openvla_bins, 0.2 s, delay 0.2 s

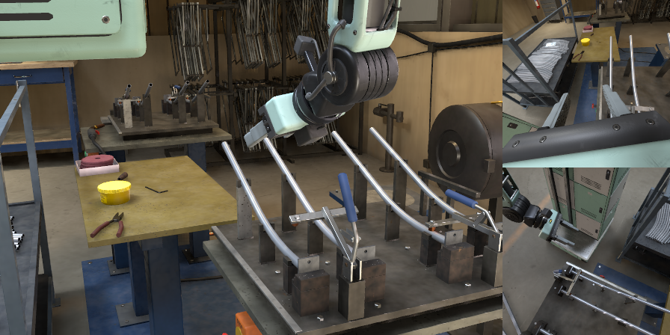R 30 -53 832, -44 28 85, 82 -25 51, 60. Camera 1158, -2 -97 -26

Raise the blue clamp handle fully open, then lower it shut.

165 135 127 106 145 128 140
